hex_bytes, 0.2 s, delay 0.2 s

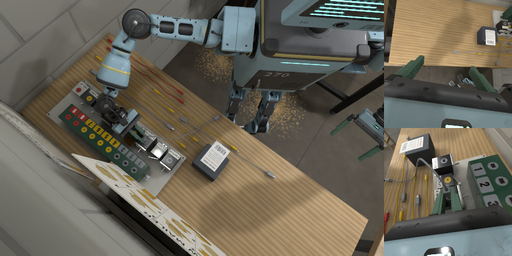R -131 1042 312, 63 62 -47, -60 0 -80, 14. L 593 809 233, -43 81 -41, -68 1 73, 110. Base. Camera 1140, 7 94 33, 100 -7 0

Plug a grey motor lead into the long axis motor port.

7FC803803800800800FFF800800800800800800000800800800
